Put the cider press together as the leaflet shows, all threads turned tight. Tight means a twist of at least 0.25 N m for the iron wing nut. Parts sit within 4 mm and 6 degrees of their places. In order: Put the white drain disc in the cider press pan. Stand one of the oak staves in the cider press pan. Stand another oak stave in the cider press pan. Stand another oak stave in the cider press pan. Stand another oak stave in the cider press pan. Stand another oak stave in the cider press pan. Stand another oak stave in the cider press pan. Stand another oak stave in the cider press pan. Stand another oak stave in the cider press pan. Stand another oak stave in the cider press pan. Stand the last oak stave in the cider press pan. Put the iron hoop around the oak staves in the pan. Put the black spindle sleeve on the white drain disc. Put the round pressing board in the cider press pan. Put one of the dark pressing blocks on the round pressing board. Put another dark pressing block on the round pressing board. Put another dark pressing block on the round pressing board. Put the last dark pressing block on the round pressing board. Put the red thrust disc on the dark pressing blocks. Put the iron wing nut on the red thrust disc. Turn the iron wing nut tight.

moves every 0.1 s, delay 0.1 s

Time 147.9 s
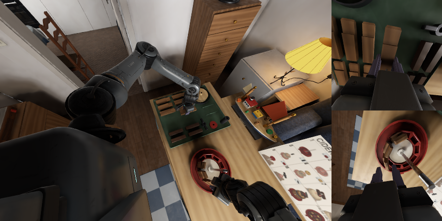C565 R560658231501600501558499582030e575548170 L538690341509600503529500404033e471587364

R495452513500514501500e491471501 L504473464504515478500
R492464521500522501500 L503478460503517475500
R491475527500528500500 L503480458502517474500
R490484529500530500500 L503480458500517473500
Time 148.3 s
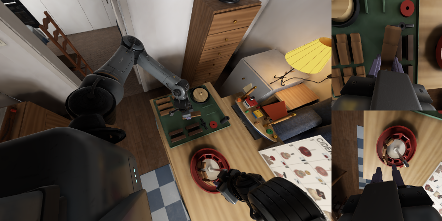C565 R557641239501600500580499560030e572540174 L540680324544590502506500400033e455585367

R490488529500531501500 L504479458499518473500
R490490529500531501500 L504479460497517473500
R491491529500531500500e494500528 L504479460495517473500
R490492529500532500500e492498528 L504479460494517473500e494509498
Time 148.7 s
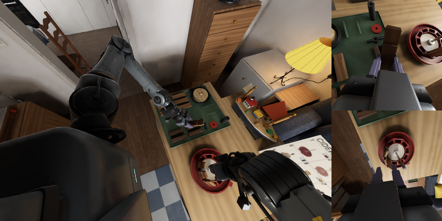C565 R553636252500600500598500517030e570540185 L541670306573566484480499402033e443587366

R490491529500532500500e489491528 L505479460492518474500
R491490529500531500500e488492527 L505479460491518474500
R491491529500531500500e490499526 L503480460489517475500
R490492528500530500500e492504524 L503481460488516477500
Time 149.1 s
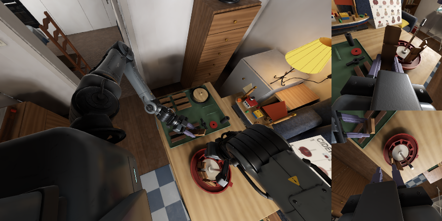C565 R549632263500600500597500476030e567537194 L543662291584536460457500410033e445591365

R491491527501529500500e491503523 L504481463487516479500
R493494521500523500500e490497518 L503485470489513484500
R495495516500516500500e490492513 L502489478492509489500
R497497509501509500500e494493506 L501494489495505494500
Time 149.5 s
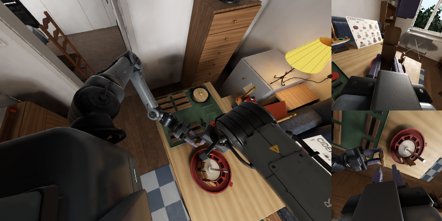C565 R545629273500600500581500441030e562538204 L545655276580504440439500420033e453600362

L500499497
R500500500500500500500
hold
R501502500 L500500500
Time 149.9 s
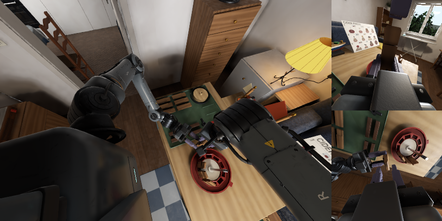C565 R544629275500600500577500437030e560536206 L545654274578500437437500422033e455603361

R501512500
R501521500
R500525500500499500500
R501523501500499500470
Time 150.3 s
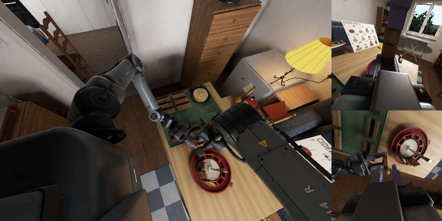C565 R545636275500600500578500437030e562541208 L545654274578500437437500422033e455603361

R500514500
R500504500
hold
hold
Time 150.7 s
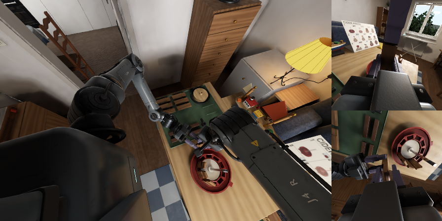C565 R545640275500600500578500438022e562543208 L545654274578500437437500422033e455603361

hold
hold
hold
L500499500500500500517
hold
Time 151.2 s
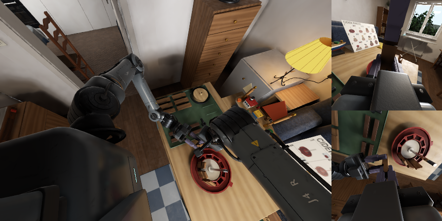C565 R545640275500600500578500437011e562543208 L545654274578500437437500422033e455603361

hold
hold
hold
hold
